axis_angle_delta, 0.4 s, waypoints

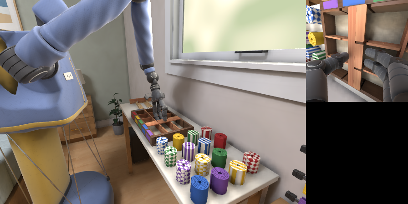R 673 -142 66, 14 -48 -86, -24 83 -50, 37, tips 0 -31 176, 15 29 177, -15 29 178. Base. Camera 530 -929 434, 11 94 -31, 99 -12 -3

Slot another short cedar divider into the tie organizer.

position: -0.1 0.5 0.1; rotation: 0.24 0.36 -0.90 0.5; gripper: 3.8; thumb: 0.0 -0.1 0.1; index: 0.0 0.0 0.1; middle: 0.0 0.0 0.0
base: 0.0 0.0 0.0
